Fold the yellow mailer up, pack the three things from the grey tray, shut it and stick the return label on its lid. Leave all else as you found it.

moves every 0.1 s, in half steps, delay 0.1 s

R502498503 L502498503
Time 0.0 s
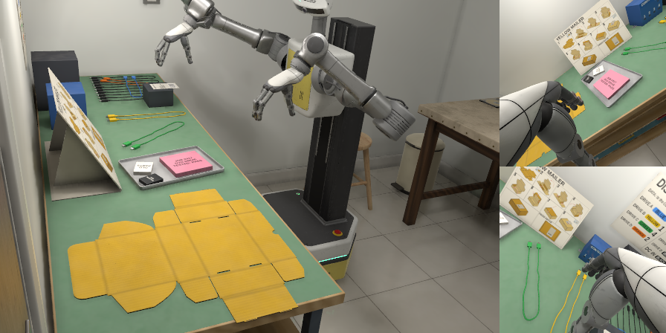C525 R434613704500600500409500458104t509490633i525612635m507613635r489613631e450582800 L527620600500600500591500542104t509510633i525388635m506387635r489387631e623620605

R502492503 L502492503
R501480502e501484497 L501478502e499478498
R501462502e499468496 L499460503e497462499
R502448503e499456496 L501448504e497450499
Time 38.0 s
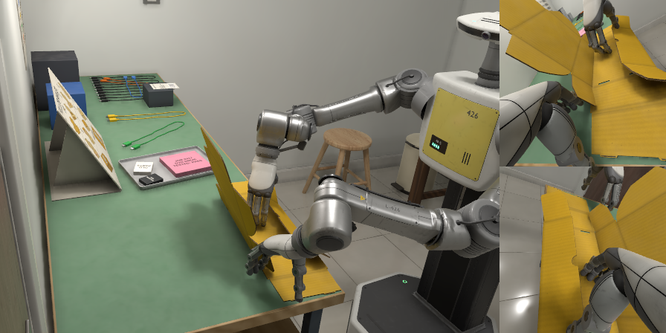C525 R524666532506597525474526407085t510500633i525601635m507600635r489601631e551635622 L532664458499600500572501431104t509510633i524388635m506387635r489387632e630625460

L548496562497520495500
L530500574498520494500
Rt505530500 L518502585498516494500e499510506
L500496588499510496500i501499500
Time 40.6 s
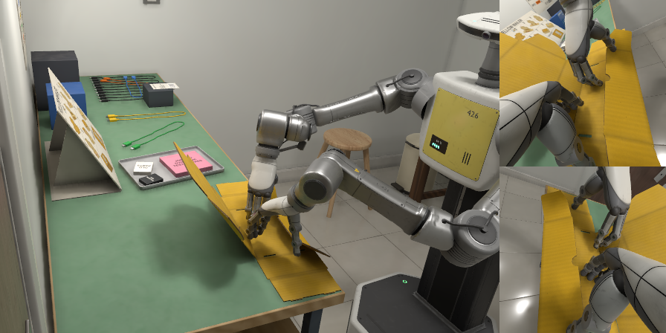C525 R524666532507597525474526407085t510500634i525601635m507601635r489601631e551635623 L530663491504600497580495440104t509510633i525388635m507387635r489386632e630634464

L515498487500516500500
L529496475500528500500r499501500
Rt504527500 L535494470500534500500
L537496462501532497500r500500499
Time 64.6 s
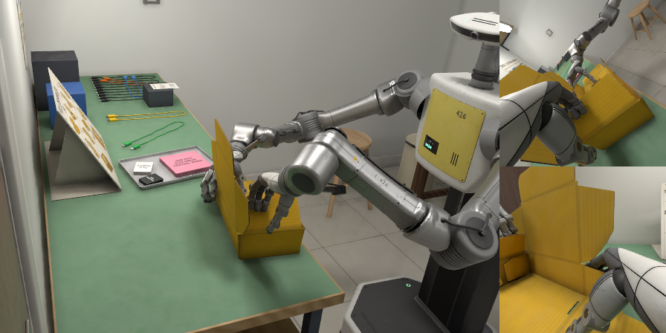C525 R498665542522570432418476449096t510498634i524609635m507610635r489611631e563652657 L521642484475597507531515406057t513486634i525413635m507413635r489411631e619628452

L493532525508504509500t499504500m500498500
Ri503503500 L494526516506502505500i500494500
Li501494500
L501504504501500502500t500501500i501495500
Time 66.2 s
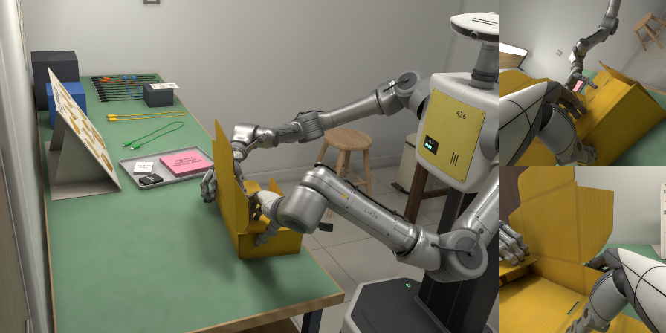C525 R498665542522570432417476449096t510498634i525610635m507610635r489611631e564652657 L517656492465591523521532408059t512487634i525411635m507412635r489412631e621641457

L501512502
L500504500496498501500i500502500
hold
hold
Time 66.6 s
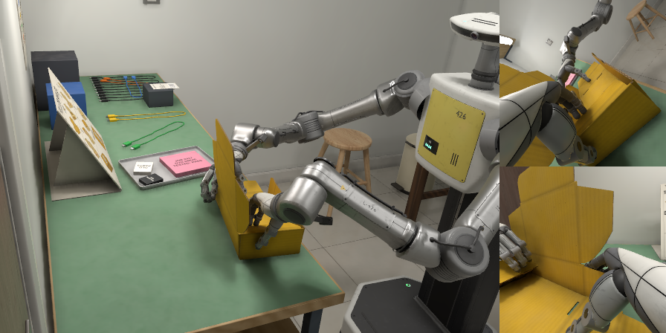C525 R498665542522570432418476449097t510497634i525611635m507610635r489611631e563652657 L518659492467594513524522406058t513486634i525412635m507412635r489412631e621639456

hold
hold
L499502503499500498500t501497500i500501500m500504500r500503500
L501506504495500496500t501495500i501500500m500505500r500505500
Ri500499500 L501512504488498494500t500500499m500505500
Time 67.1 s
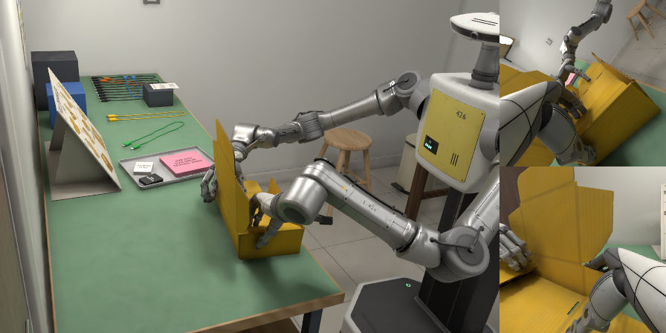C525 R498665542522570432418476449097t510497634i525611635m507610635r489611631e563652657 L518659492467594513525521405057t513486634i525412635m507413635r489412631e621639456

L501518502483498490500i500499500m500505500r500505500
L500518500484500491500t500492500i499505500m500501500
Ri501503500 L499516496488500494500t500492500
L503514493494500495500t500493500
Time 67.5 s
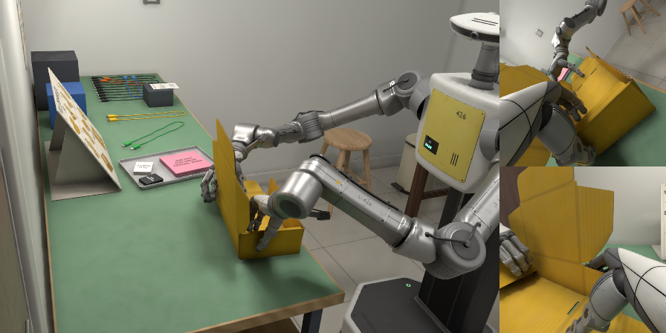C525 R498665542522570432418476449095t510498634i524608636m507610635r489611631e563652657 L518662492473596504526511404054t513485633i525413635m507418635r489418631e618637457

L503512493495500496500t500494500i500504500m500504500r500503500
Ri501501500 L501510494492502496500t500495499i500505499m500505499
L501508494492500496500t500495500i500505500r500504500
L502506496492500496500t499495500i500505500m500503500r500504500
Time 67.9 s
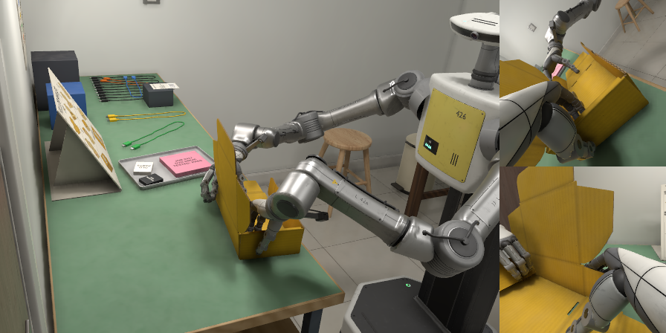C525 R498665542522570432418476449097t510497634i525610636m507610635r489611631e563652657 L518664491476597499526506404043t514478634i524417635m507420635r489421631e618636457

L504508495493500497500t499495499
L501506494t499495499i500505499m500503500r500503500
L501506494497502499500t499494499i500505500m500504500r500503500
L501504494500502500500t498494499i500505499m500504499
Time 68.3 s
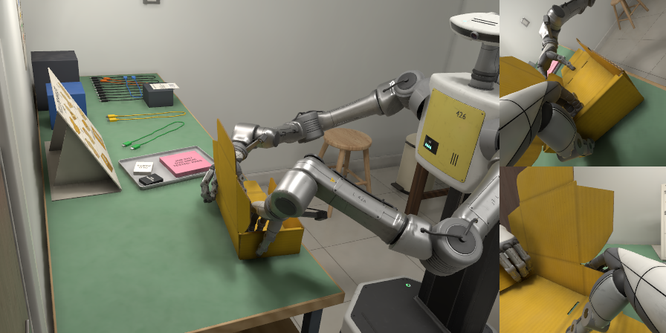C525 R498665542522570432418476449097t510498634i525610635m507610635r489611631e563652657 L518666489478597495526501403036t515474633i524421635m507423635r489425631e617636457

L503504493506502501500t498494499i500506499m500504499r500502500
L503502493509504503500t498492499i500507499m500505499r500502500
L502502492509504503500t498493498
L503500493509504503500t497492498i500507499m500505499r500502500
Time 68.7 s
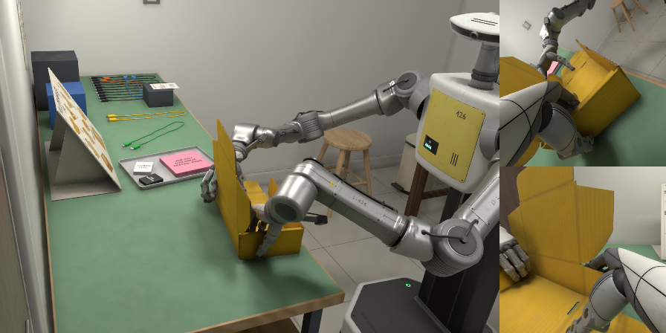C525 R498665542522570432418476449097t510498634i525610635m507610635r489611631e563652657 L519667488477597498524504403027t515469633i525425635m507427634r489428631e618636457

L503500493508502502500t497491498i499508499m500505500r500503500
L502500496506502501500t497491498i499508498m500505499
Lt496491498i499510498m500507499r500503500
Ri500501499 Lt496488497i499512497m500508498
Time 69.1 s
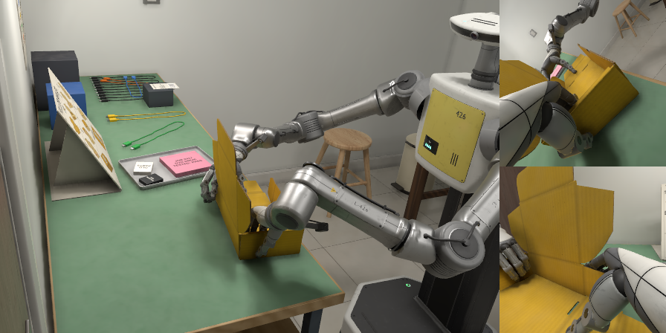C525 R498665542522570432418476449097t510498634i525611635m507610635r489611631e563652657 L519667488476597504522510403022t516466632i525427635m507428635r489430631e618637457

Lt496487497i499512497r500503499
L501502497t496485495i499513496m499508497r500503499
Lt496483494i499513496m499509497
Lt496483494i499513496
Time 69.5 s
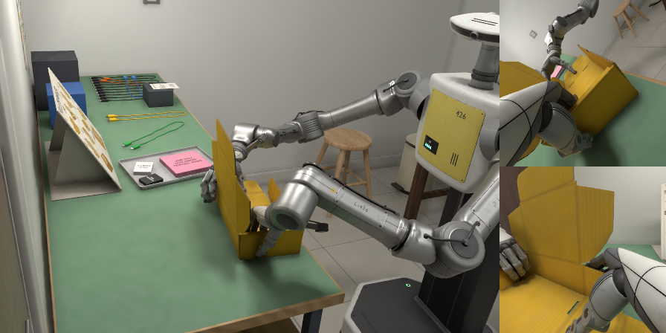C525 R498665542522570432418476449095t510498634i524610635m507610635r489611631e563652657 L519667488475597505522510403019t516465633i525429635m507430635r489432631e618637457

Ri502503500 Lt496482494i498513496m500508497r500502499
Lt496482493m500508497r500502499
Lt495480493i498512496
Ri502500500 Lt495480493i499512496
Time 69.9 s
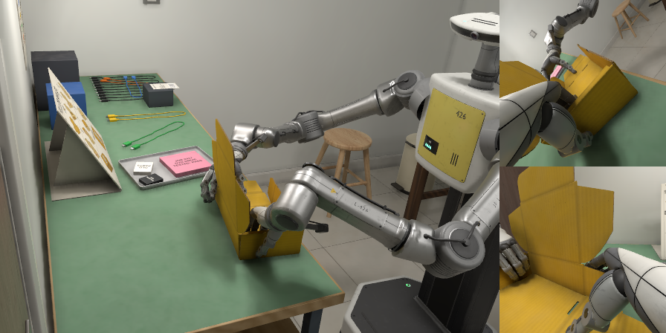C525 R498665542522570432418476449097t510498634i525613635m507610635r489611631e563652657 L519667487476597504522510403015t516463632i524432634m507433634r489434630e618637457

Lt495479492i499512496m500507498
Ri501499500 Lt495478492i499513496m500508498
Ri501500500 L499498503t495477491i498513496r500501500
Lt495476490m499508497
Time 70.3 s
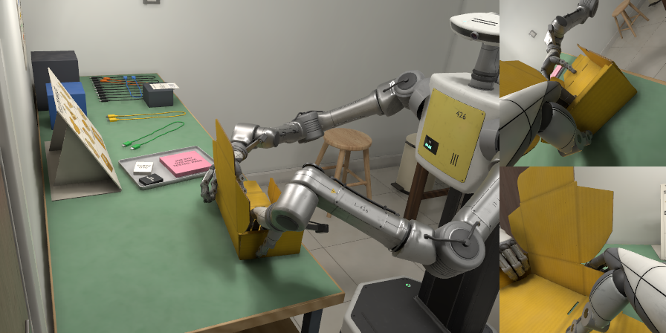C525 R498665542522570432418476449097t510498634i525611635m507610635r489611631e563652657 L519667487476597504522510403011t517462632i525435634m507436634r489435630e618637457

L501498504t495474489i498512495m499507497r500501500
Lt495474489i499511496m499506498r500501500
Lt494475489m500506498r500501500
Lt494475489r500501500
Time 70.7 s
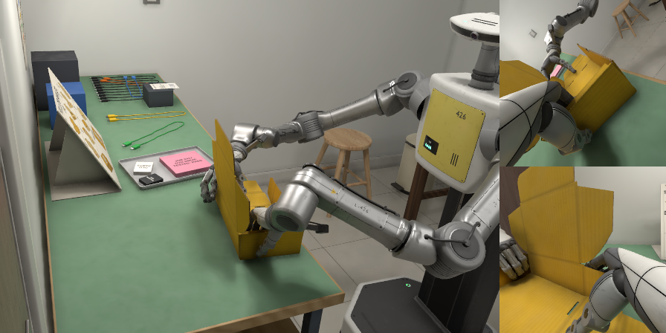C525 R498665542522570432418476449097t510497634i525611635m507610635r489611631e563652657 L519667487476597504522510403004t517460632i524439633m506439633r489436630e618637456

Lt494474489m500507497r500501500
Lt493474489r500501500
L502498506498500508500t493474489m499507497r500501500
Ri501500500 L503498508494500519500t492474488r500501500
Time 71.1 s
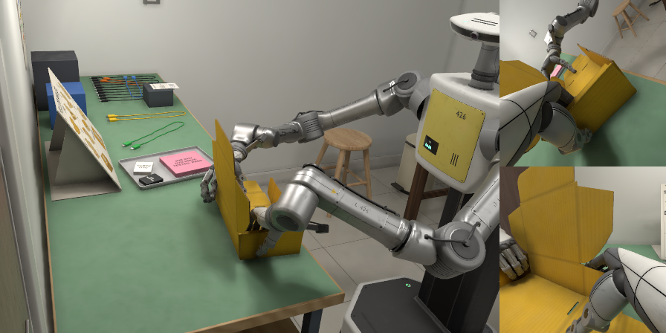C525 R498665542522570432418476449097t510497634i525611635m507610635r489611631e563652657 L519667487475597504522510403004t517459632i525439633m507439634r489437630e618637456

L506498508491500526500t492474488m499508496r500501500
L506498508491498526500t492474488r500501500
L506496508491498526500t491475489r500501500
L506496508491500528500t491475489i499510497
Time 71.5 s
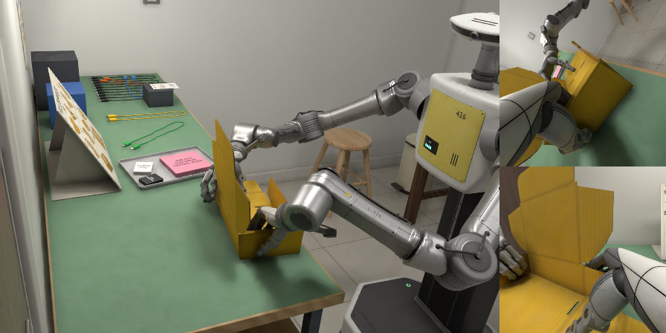C525 R498665542522570432418476449097t510497634i525610635m507610635r489611631e563652657 L519667487460591498522507403004t517459632i524439633m506439634r489438630e625642454

L506500508490500531500t491474488i499509497r500501500
L506504508491500536500t491474488r500501500
L507508507492502535500t491474488r500502500
L507512507493502529500t491474488
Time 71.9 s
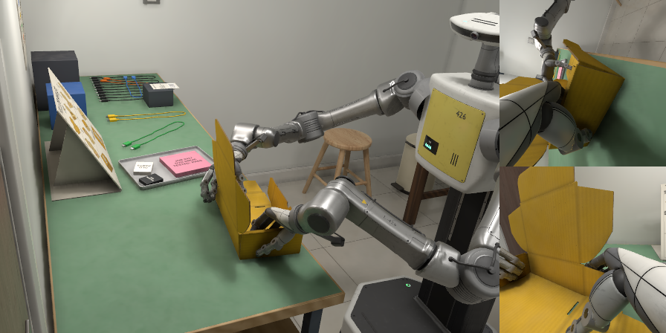C525 R498665542522570432418476449097t510498634i525610635m507610635r489611631e563652657 L519667487440580491521505402004t517460632i525440634m506440634r489439630e633649452

L505518507494502523500t491474488i498508497m500508495
L505522507495500521500t491474488r500503499
L505528507495502521500t503472488i498512495m500507497
L505534507494502523500t503472488i498512495
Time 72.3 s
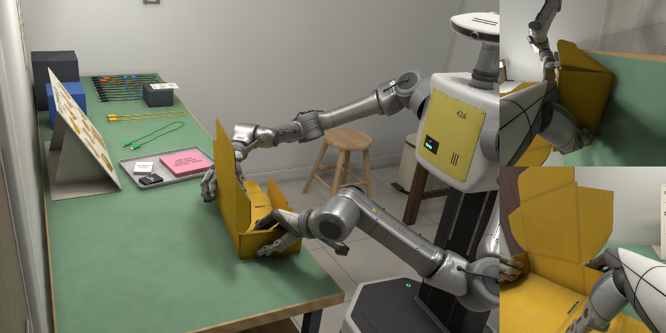C525 R498665543522570432418476448096t510498634i525610635m507610635r489611631e563652657 L520667487430571489521505402004t517460632i524440634m507440634r489440630e639654452

Lt503472487
L503534505495504518500t503471487m499506497
Ri501501500 Lt503471487
Lt503471487
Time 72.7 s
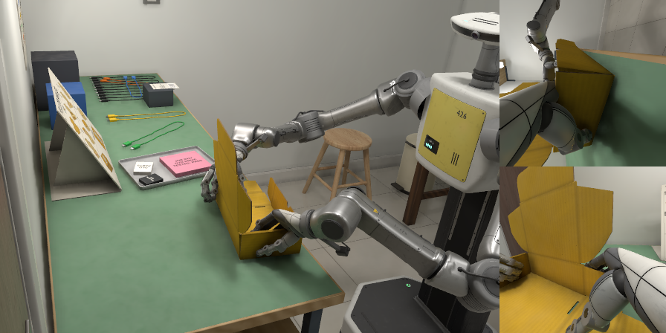C525 R498665543522570432418475448095t510498634i525610636m507610635r489611631e563652657 L520667487429570487522504403004t517461633i524441633m506440634r489440630e640656452

Rt500498500i501500500r500499500 Lt503471487
R495504503t499496499i501502499m500503500r500502500 L502526503498506511500t503471487
R489496512i501503499 L501518504499504503500t503471487
R483486521 L499508506503504498500t503471487
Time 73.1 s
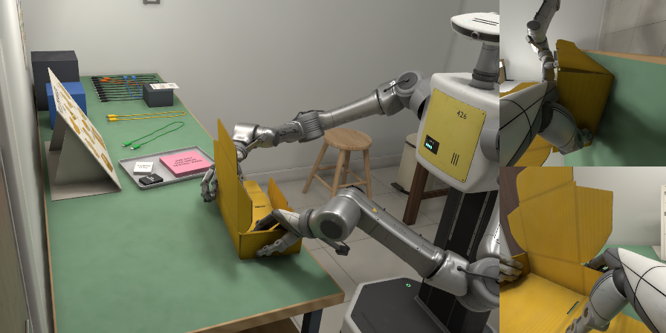C525 R497664543522570432418475448097t510498634i526611635m507612635r489612631e563652657 L520667487431571488521504402004t517461633i524441633m506440634r489440630e639655452

R484480523i499501500r500501500 L499500506504504492500t503471487
R490480517t499496500 L507498507504502495500t503471487
Rt499496500i499499501 L517500507502502499500t503472488
Rt499496500 L526500509t503473488i498513494
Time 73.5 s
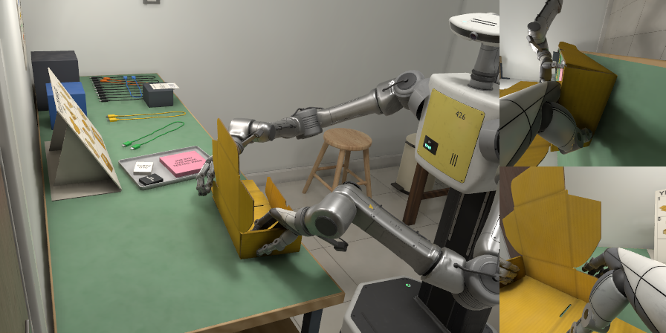C525 R494662547521570432419474448104t509492633i525613635m507613635r489613631e563649659 L520667488435576490521505402004t517459633i524439634m506440634r489440630e637653451

L526500509t503473488i498514494
L519500506t503474488
Lt502474488
Lt502474488m500508496
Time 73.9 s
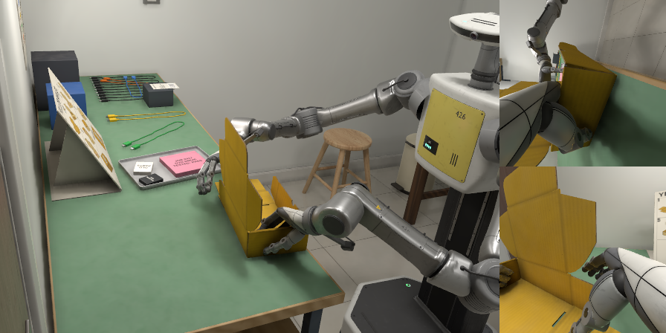C525 R494661547521570432419474448104t509490633i525612635m507613635r489613631e563649660 L524667489435575491520505402004t517459633i524439634m506439634r489439630e641654450

Lt502474488
R501500502 Lt502477490i498512495m500507497
R499496516511494502500 L501498504502498496500t501490497i499505498m500503499r500501500
R494492533522484504500 L497492509503496491500t500501500i500499500m499500500r500499500
R489486544529478507500 L500478510504494481500m500499500
R489488547531478506500 L504462509505494472500i500499500m500499500r500499500
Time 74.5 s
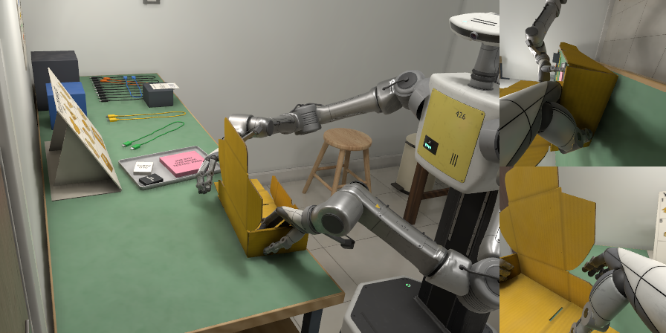C525 R494661550523575438422477442104t509490633i525612635m507613635r489613631e560644661 L524667490438578491522505403006t517460633i524438634m506439634r489439631e639653450

R489488547531478506500 L509450506506496467500t500500499i500499500m500499500r500499500
R489488544529478507500 L511448505507496464500t500501500i500498500m500498500r500497500
R489492537527476511500 L509448503507496464500t499506500i500494500m500493500r500492500
R491496526523474516500 L509450506505496465500t498512501i501490501m500489500r500489500
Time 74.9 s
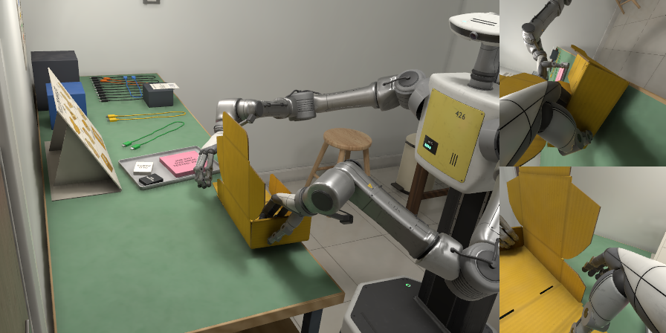C525 R491660561527587460433487427104t509490633i525613635m507613635r489613631e556633662 L526659491457590492526504404010t517462633i524436634m506437635r489437631e631643450

R491500518520472518500 L509452506505496465500t498513501i501487501m500487501r500489501
R490502514516474520500 L507454507505496465500t498513501i501486501m500488501r500488501
R492502510513478518500 L503464525506496469500t498510500i500488500m500490500r500489501
R495500506510482515500 L499478552505498475500i500494500r500492500
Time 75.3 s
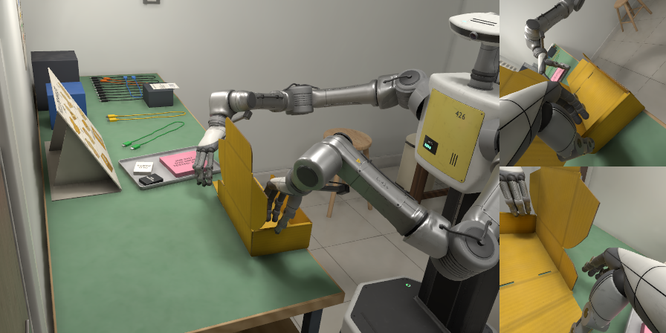C525 R488661566522595477449491414104t509490633i525613635m507613635r489613631e553627659 L528650493481598495529500404037t514476634i525422635m506423635r489424631e621631451

R496500505508484511500 L498486567504500478500
R495502503508486511500 L495490567505500479500
R495502506510482515500 L494512555503500486500
R493502507513478518500 L496538539501500494500
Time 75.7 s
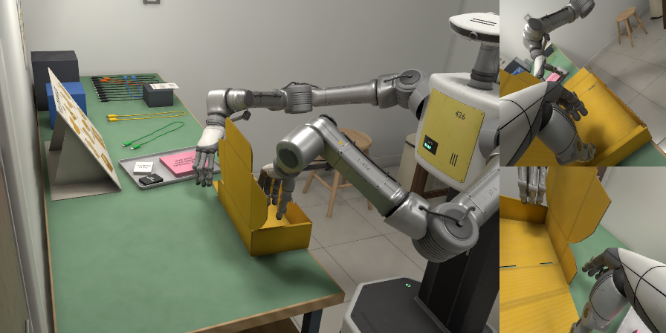C525 R486661567515598486461493408104t509490633i525613635m507613635r489613631e552625656 L528646505498600498530499405049t513482634i525416635m506417635r489416631e612626458

R493504507514474520500 L498570521
R493504507515474521500 L500594507
R495502503509482516500 L503594501
L503578501
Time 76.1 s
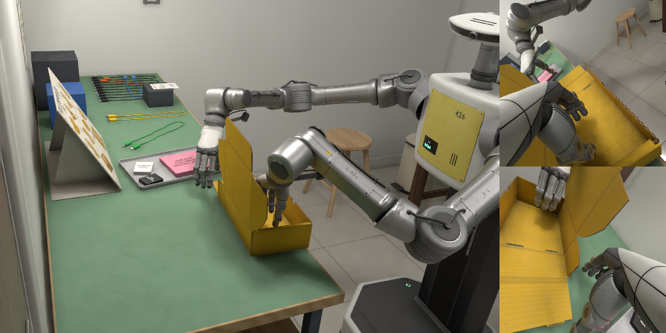C525 R484663569503600497479497402104t509490633i525613635m507613635r489613631e550623654 L527660510501600498530498405049t513482634i525416635m506417635r489416631e611633462

L503546501
hold
R500500500 Lm500499501
L502514496i500498501m500498501
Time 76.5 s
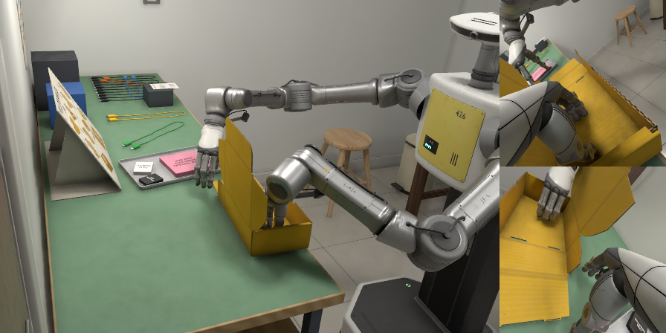C525 R484662570500600498482498402104t509490633i525613635m507613635r489613631e550623654 L527669511500600499530499405048t513482634i525418635m506417635r489416631e613638463

hold
Lt500500501
R510502500502498499500 L502516496500500500500
R532508500503494501500 L504518495506500501500i500497501m500498501
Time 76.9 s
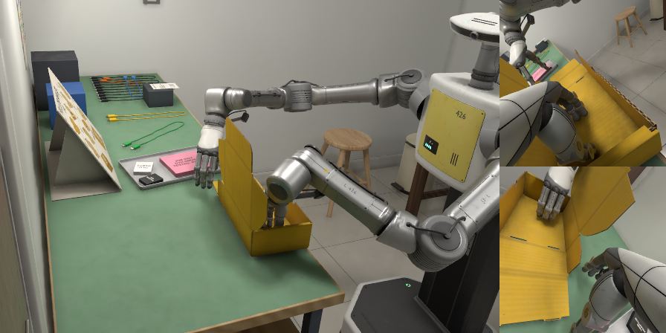C525 R483663570500600498482498402104t509490633i525613635m507613635r489613631e550623653 L527669511500600500530500405048t513482634i525417635m506417635r489416631e613638463

R553508502e511506534 L504518495508500502500
R567502505503502501500 Li500499500
R573496500503510498500 Lt500502501i500501500m500501500
R576496486505514497500 L503520498504500502500
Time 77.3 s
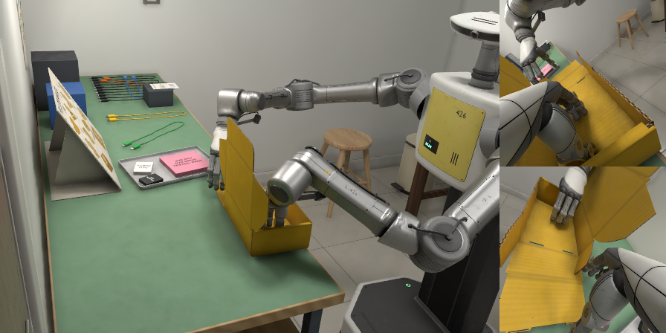C525 R495664571499600500482500402104t509490633i525613634m507613635r489613631e553624660 L527668510499600502530502405049t513481634i525415636m506415636r489416631e614639463

R573496469505514497500
R565496450506514498500 Lt500502501
R558498436506516498500 Lt499503501
R551500423503516498500i501500500
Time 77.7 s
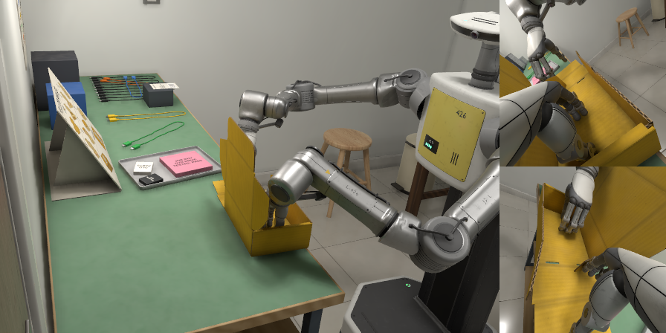C525 R509663564501600504471504404104t509490633i524612635m507613635r489613631e554626664 L527668510498600502530502405049t513481634i525416636m506416636r489416631e614639463

R543500419502516499500i501500500 Lt499503500
R531502422500514500500 Lt499504500
R516504433500510500500
R499504450500506500500
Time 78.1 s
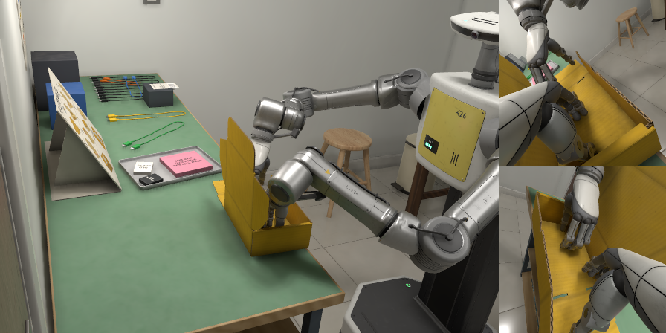C525 R517663548502600505460505408104t509490633i525612635m507612636r489613631e552629653 L527668510498600502530502405049t513481634i525416636m506416636r489416631e614639463

R492502467500504500500
R494500485 Lt499504501
hold
Lt499505501
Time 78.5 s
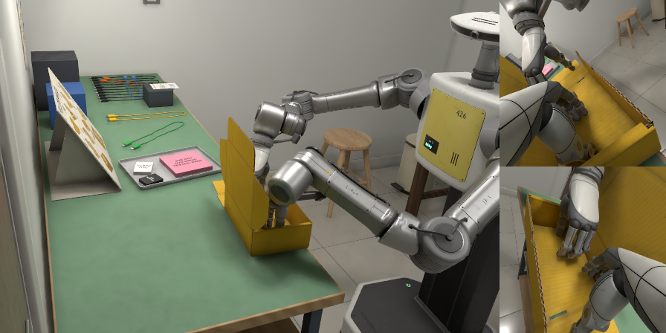C525 R516664542502600505458506409104t509490633i525612635m507613635r489612632e551630645 L527668510498600502530502405049t513481634i525416636m506416636r489416631e614639463

Rr500502500
R499500498
hold
R501498512500498500500r499501499
R504496548500494500500 Lt499506502
